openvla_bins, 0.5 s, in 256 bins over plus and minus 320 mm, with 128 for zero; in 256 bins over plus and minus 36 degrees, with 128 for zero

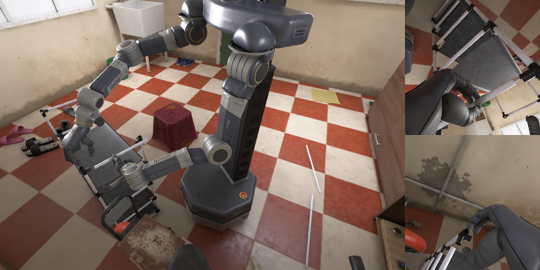R -465 90 790, 3 77 63, -69 48 -55, 35, tips 14 22 123, 25 72 126, 6 71 126, -10 40 64, -22 40 56. L -381 101 880, -64 -61 47, 5 -64 -77, 7, tips 15 -34 124, 24 -56 125, 6 -57 125, -10 -43 56, -22 -42 51. Base. Camera 1392, 1 -74 -67

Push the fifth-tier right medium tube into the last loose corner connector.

122 115 120 74 165 100 92 128 128 128 127 127 128 128 128 128 128 128 128 128 128 129 129 129 127 119 133 125 0 128 128 128 128 128 128 128 128 128 128 128 128 128 128 128 128 128 128
